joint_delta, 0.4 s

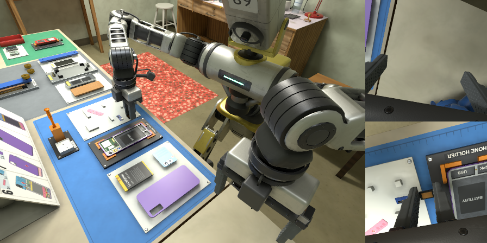R joints 119 62 -109 124 -75 89 -114, 351 -241 39, 0 -1 -100, 12 99 -1, 21. L joints 133 44 -114 88 -60 99 -141, 450 250 177, 0 0 -100, 0 100 0, 110. Torso joints 232. Base. Camera 661 275 523, -56 -49 -66, -68 73 4

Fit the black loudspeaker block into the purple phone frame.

R488354511496527438626497 L501500500499501501500500 T499 B500500500
